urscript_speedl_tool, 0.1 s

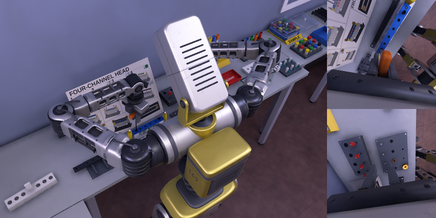R 183 1044 1051, 0 100 0, 56 0 -83, 26. L -86 1019 812, 0 100 0, 77 0 -64, 15. Base. Camera 1216, 2 76 65, 100 -3 0

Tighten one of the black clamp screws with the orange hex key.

speedl(in_tool([0.000, 0.000, 0.000, 0.00, 0.00, 0.00]), a=5) # right
rq_move(194) # right
speedl(in_tool([0.003, -0.005, -0.006, -0.08, -0.04, -2.13]), a=5) # left
rq_move(255) # left
set_base([0.000, 0.000, 0.00])
